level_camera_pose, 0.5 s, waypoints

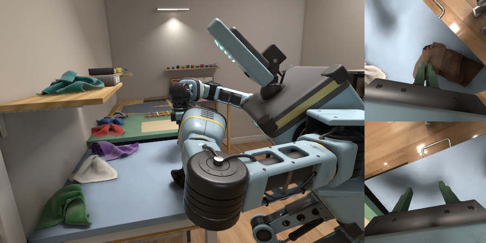R -17 307 915, 0 100 1, 7 1 -100, 67. L 0 339 674, -26 92 31, 59 40 -70, 6. Base. Camera 1162, -1 25 97, 100 5 0
R496577479500600501507501400067 L500585418474592531559540430006 B500500500

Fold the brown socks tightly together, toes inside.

L503588414459584536563555444007
